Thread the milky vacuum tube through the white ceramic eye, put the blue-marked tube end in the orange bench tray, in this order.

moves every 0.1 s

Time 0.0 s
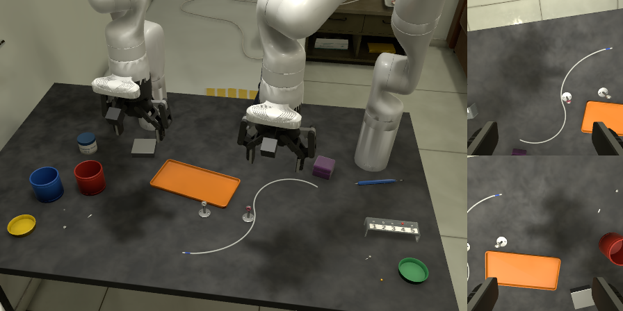C540 R449656447500600500403500526086e419548514 L520653422500600500403500526085e584550462

hold
L496504500500495500500
L489511499500486500492
L483517499500479500500e480505495
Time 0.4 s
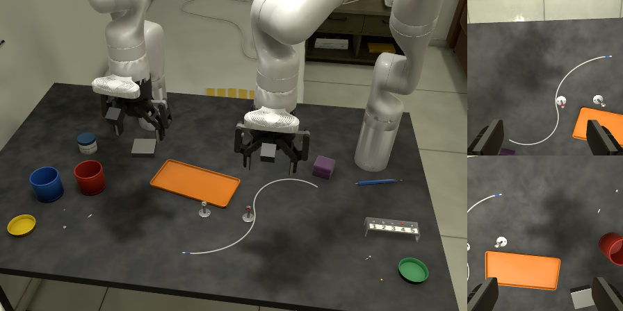C540 R449656447500600500403500526086e419548514 L517656421500600500401500512077e582551460

L480521498500474500500e472505501
L478523498500471500489e467506505
L477524498500470500500e465507506
L476524499499470500488e464508508
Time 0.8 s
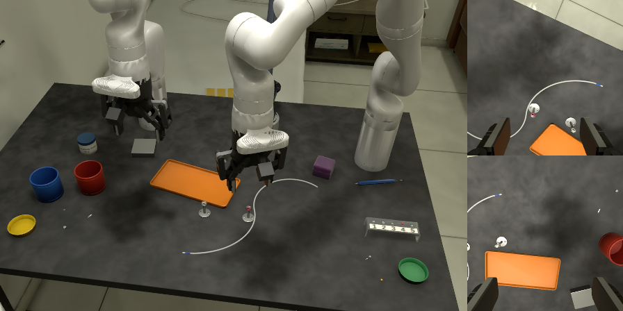C540 R449656447500600500403500526086e419548514 L507666420500600501406501467063e567554461

L476524498499469500500e462510511
L476526498499467500488e459513513
L475528498499466501500e457516514
L475529498500466501488e455519516
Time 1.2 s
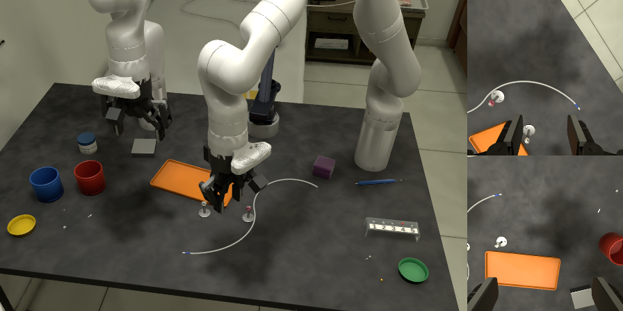C540 R449656447500600500403500526086e419548514 L496678420500600500435500424040e549560466

L477530498500465500500e454523517
L478532498499465500489e454527518
L482534498499466500500e456529520
L487536498499466500500e458532520
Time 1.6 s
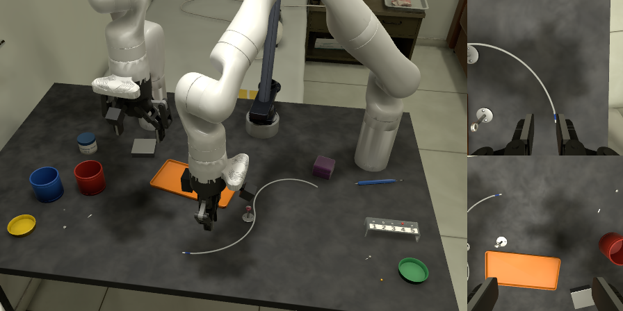C540 R449656447500600500403500526086e419548514 L487693419501600501484501401022e528573474

L492537499499468501500e467530514
L496537500499473501500
L500533499500483500500
L500526500500494500500
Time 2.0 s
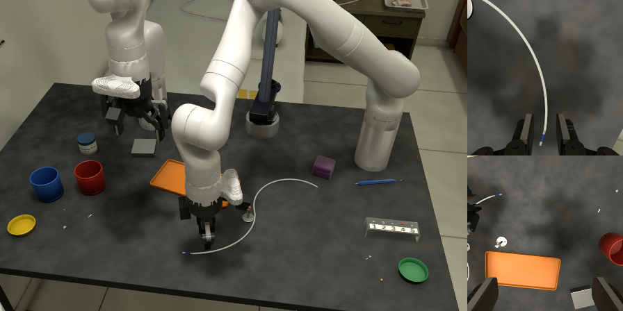C540 R449656447500600500403500526086e419548514 L485708419501600500518500402022e516584476

L501514499
L501505501
L500500500
hold
hold
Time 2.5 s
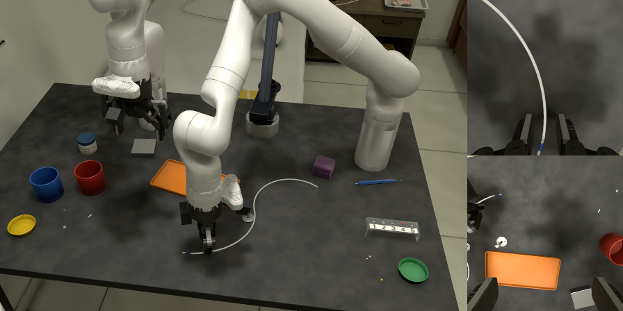C540 R449656447500600500403500526086e419548514 L485711418500600500518500402022e515586476

L499502500
L498504500500499500500
L498506500500498500500
L497505500
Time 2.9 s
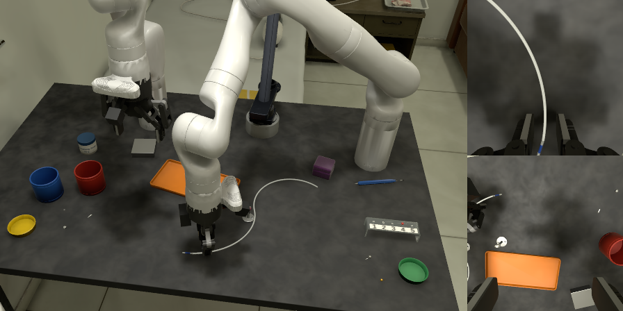C540 R449656447500600500403500526086e419548514 L485712418500600500519500402022e514587475

L498505500500499500500
L500505500
L500505500
L500505499
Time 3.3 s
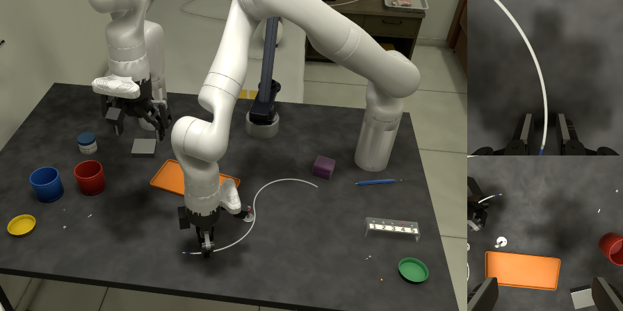C540 R449656447500600500403500526086e419548514 L484714418500600500520500402022e514588475

L500506499
L500505499
L500500500
hold
hold
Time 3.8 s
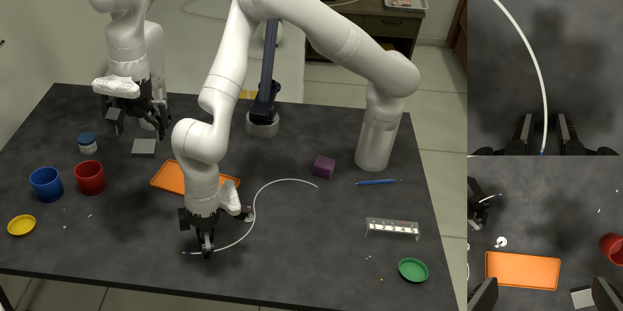C540 R449656447500600500403500526086e419548514 L484715418500600500520500402022e513589475

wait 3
L500500500500500500478
hold
hold
L500500499
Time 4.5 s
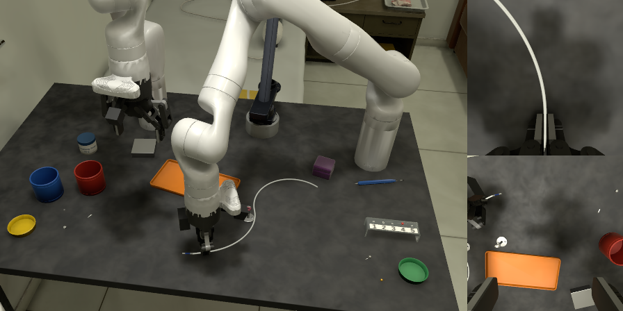C540 R449656447500600500403500526086e419548514 L484715418500600500520500402002e514588474

hold
hold
L498497500500501500500
L494491500500503500500
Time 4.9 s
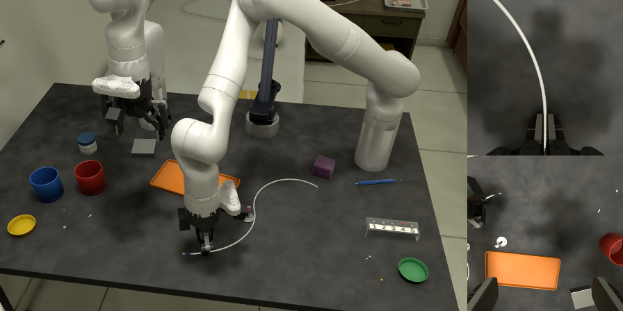C540 R449656447500600500403500526086e419548514 L484715418500600500519500402002e514589474

L490485501500508500500
L489484501500513500500
L489485501500517500500
L489484500500518500500
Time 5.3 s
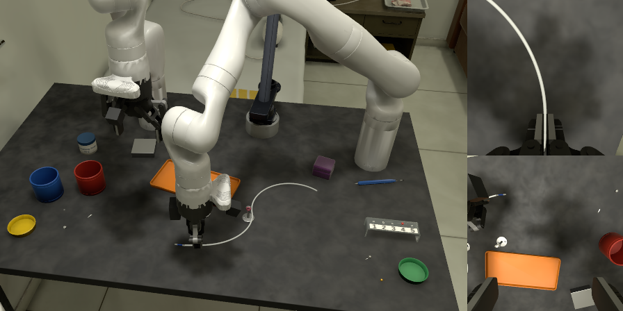C540 R449656447500600500403500526086e419548514 L479708419500600500501500400002e515586475

L489484500500518500500
L489485500501518500500
L489486501501518500500e502498498
L488485501500518500500
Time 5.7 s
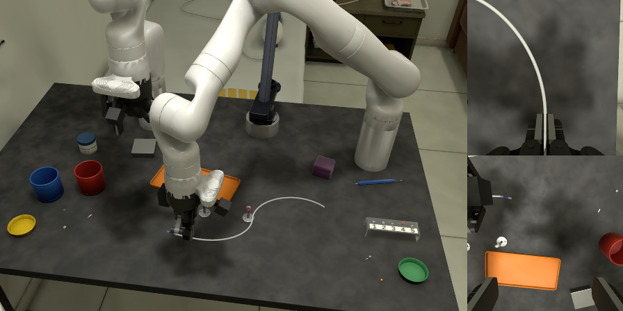C540 R449656447500600500403500526086e419548514 L475702419500600500476500403002e517584473

L487487502500518500500
L487488501500518500500
L489490501500518500500
L489493501500518500500
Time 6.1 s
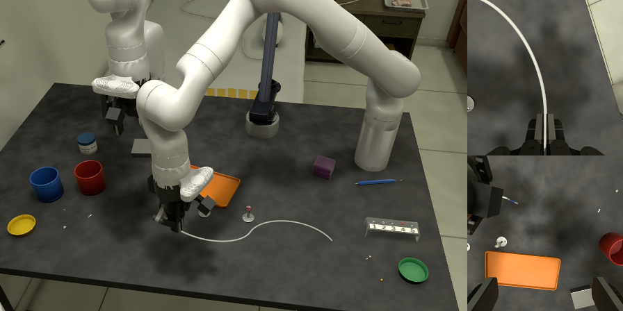C540 R449656447500600500403500526086e419548514 L469696419500600500447500415002e518584472

L489496502500517500500
L489499502500517500500
L490502503500518500500
L492505504500518500500e497505498
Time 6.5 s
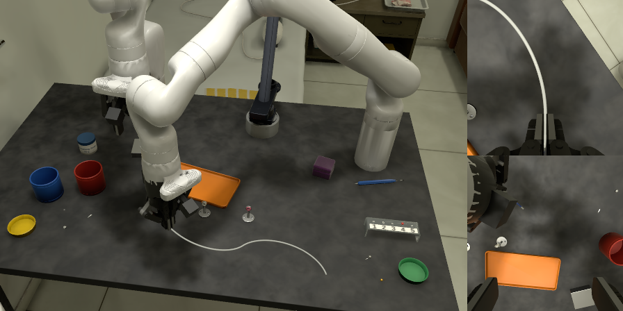C540 R449656447500600500403500526086e419548514 L464695420500600500428500431002e518585470

L498508504500518500500e499502500
L507510504500518500500e504496499
L515511504500518501500e508490499
L517510503500518501500
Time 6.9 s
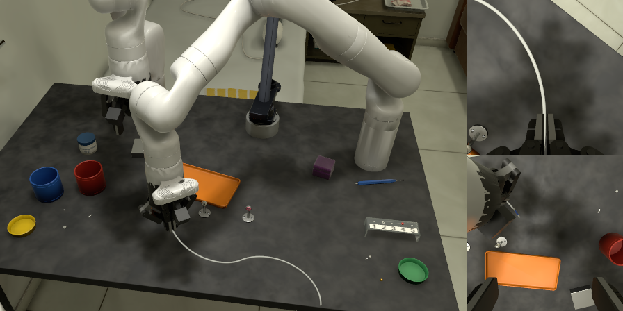C540 R449656447500600500403500526086e419548514 L466699422500600500410500457002e519584469

L518509503500518500500
L518509506500518500500
L517508508500518500500
L516508510500517500500
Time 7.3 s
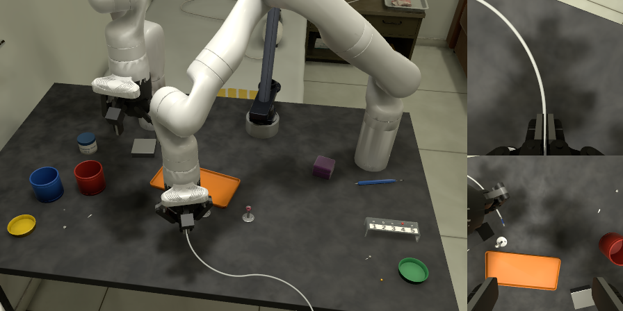C540 R449656447500600500403500526085e419548514 L474703424499600500401499484002e523579468

L514507513500514500500
L512506516500507500500
L509504514
L505502508
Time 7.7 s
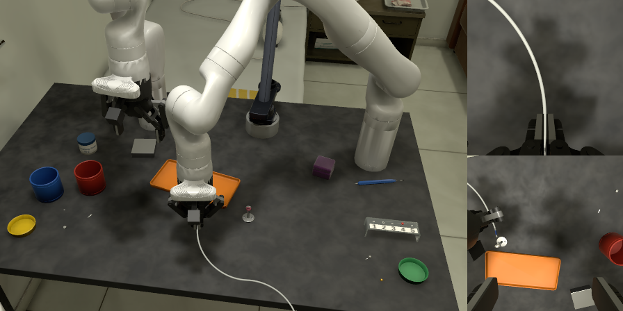C540 R449656447500600500403500526085e418548514 L479706431499600500400499497002e526576470

hold
hold
hold
hold
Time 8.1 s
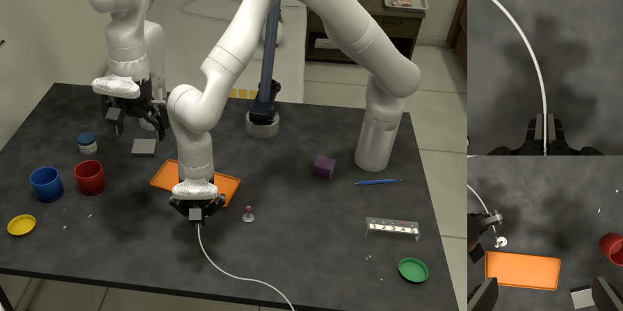C540 R449656447500600500403500526085e419548514 L480706431499600500400499497002e526575470

hold
L501501505
L503502509
L502501510
L501500508e499498509
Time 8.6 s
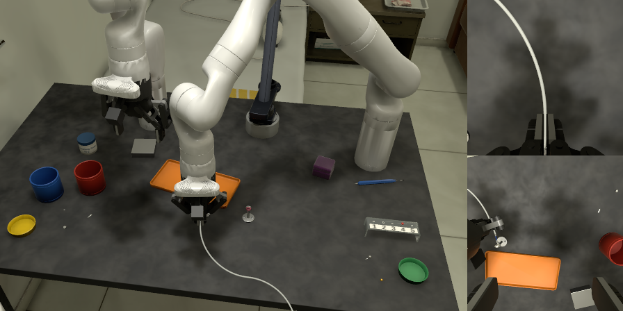C540 R449656447500600500403500526085e418548514 L480707434499600500400499497002e527574471

L502500509
L502501509
hold
hold
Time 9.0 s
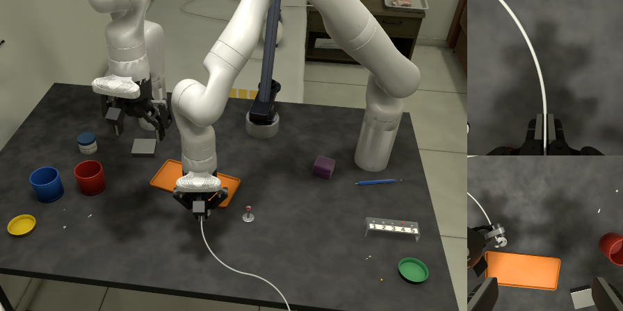C540 R449656447500600500403500526086e419548514 L481707437499600500400499497002e526574474

hold
hold
L501500506
L502501513
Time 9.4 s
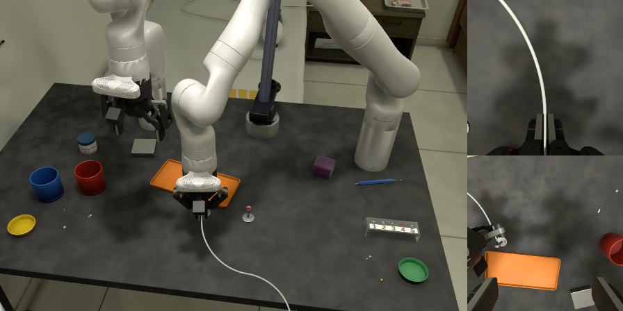C540 R449656447500600500403500526085e419548514 L481707438500600500400500497002e527573474

L502500516
L502500514
L501500510
L500501506500500500534
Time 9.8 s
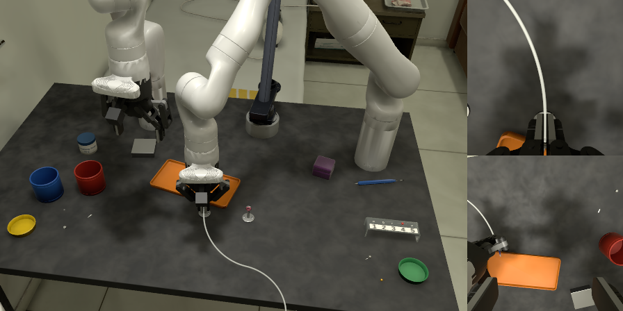C540 R449656447500600500403500526085e419548514 L482707444499600500400499497002e527572478

L500500502
hold
hold
L500500500
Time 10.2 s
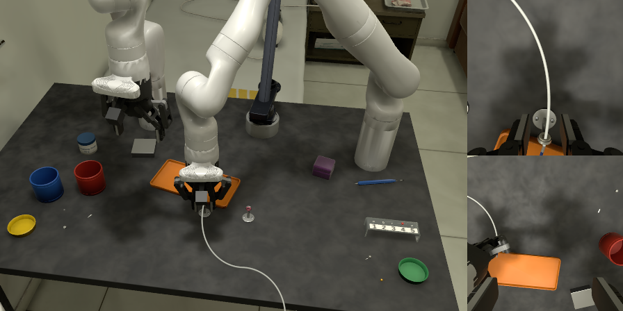C540 R449656447500600500403500526085e419548514 L482707445499600500400499497036e527572478

hold
L500500501500501500500
L501500506500505500500
L502500511500509500500
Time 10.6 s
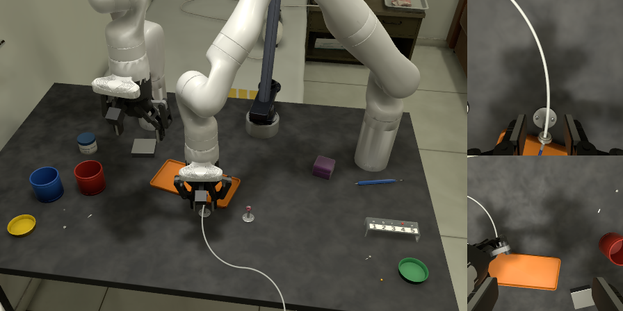C540 R449656447500600500403500526085e419548514 L482707446499600500400499500036e528571478

L502500514500512500500
L501500516500513500500
L502500515500512500500
L502500513500510499500
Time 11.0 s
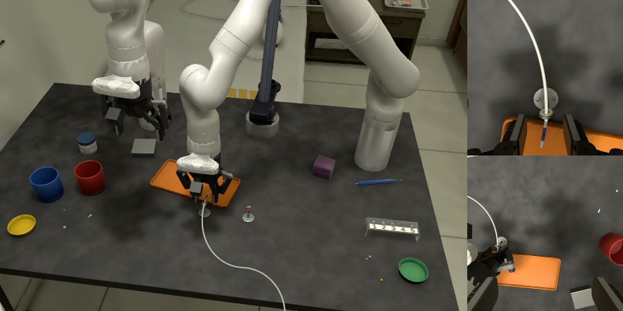C540 R449656447500600500403500526085e419548514 L483707452499600500402499519036e529569480

L501500507500506499500
L500500504500502500500
L500500500
hold
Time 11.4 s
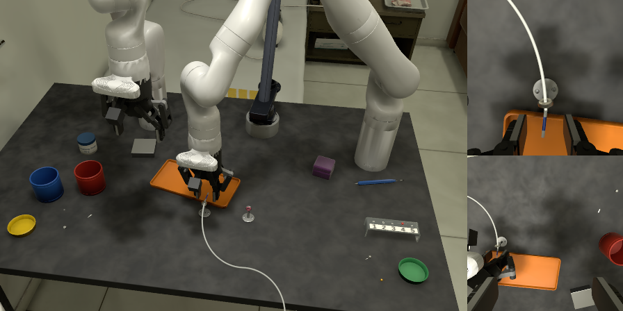C540 R449656447500600500403500526085e419548514 L483707454500600500403500524036e529569480

hold
hold
L500500500500500500464
hold
hold
